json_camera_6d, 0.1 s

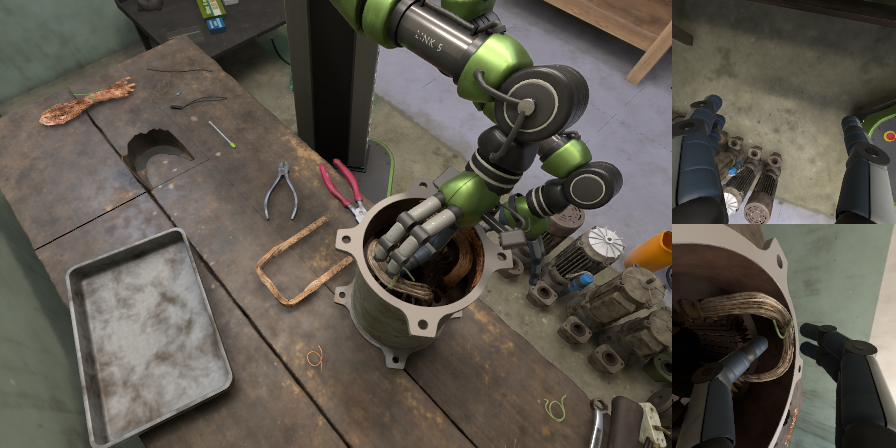R 76 48 472, -73 68 9, -39 -30 -87, 35, tips 0 -27 146, 12 26 147, -12 25 147. L 355 74 814, -12 78 62, -77 -47 43, 126, tips 0 75 145, 12 -74 147, -12 -74 147. Camera 1403, 1 -50 -87
{"right": {"position": [0.076, 0.048, 0.472], "rotation": [0.565, 0.670, -0.482, -0.387, -0.301, -0.872], "gripper": 0.035, "thumb": [0.000, -0.027, 0.146], "index": [0.012, 0.026, 0.147], "middle": [-0.012, 0.025, 0.147]}, "left": {"position": [0.355, 0.074, 0.814], "rotation": [-0.623, 0.425, -0.657, -0.772, -0.467, 0.430], "gripper": 0.126, "thumb": [0.000, 0.075, 0.145], "index": [0.012, -0.074, 0.147], "middle": [-0.012, -0.074, 0.147]}}

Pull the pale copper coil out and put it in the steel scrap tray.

{"right": {"position": [0.069, 0.051, 0.470], "rotation": [0.563, 0.671, -0.483, -0.389, -0.300, -0.871], "gripper": 0.035, "thumb": [0.000, -0.027, 0.146], "index": [0.012, 0.026, 0.146], "middle": [-0.012, 0.025, 0.147]}, "left": {"position": [0.354, 0.074, 0.814], "rotation": [-0.625, 0.424, -0.656, -0.771, -0.468, 0.431], "gripper": 0.126, "thumb": [0.000, 0.075, 0.145], "index": [0.012, -0.074, 0.147], "middle": [-0.012, -0.074, 0.147]}}
